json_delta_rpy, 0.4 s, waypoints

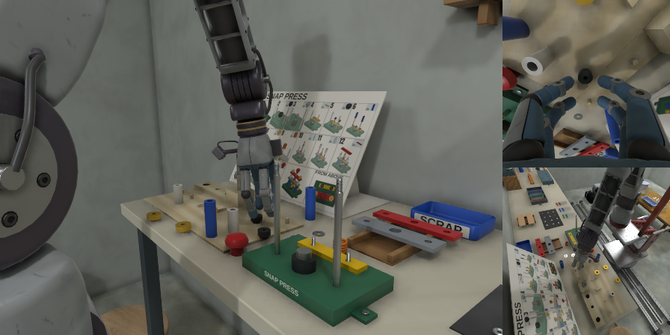R 756 233 861, 9 -11 -99, 77 63 0, 34, tips 19 -25 146, 18 25 146, -18 25 147, -18 -25 146. Camera 325 -316 1104, 57 79 -22, 81 -59 -2

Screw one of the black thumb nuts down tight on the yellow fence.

{"arm": {"position": {"x": -0.5, "y": 0.5, "z": -15.4}, "rotation": {"roll": 0.0, "pitch": 0.0, "yaw": 1.4}, "thumb": {"thumb_x": 0.0, "thumb_y": -0.1, "thumb_z": 0.0}, "index": {"index_x": 0.0, "index_y": -0.5, "index_z": -0.1}, "middle": {"middle_x": 0.0, "middle_y": -0.1, "middle_z": 0.1}, "ring": {"ring_x": 0.0, "ring_y": -0.1, "ring_z": -0.1}}}
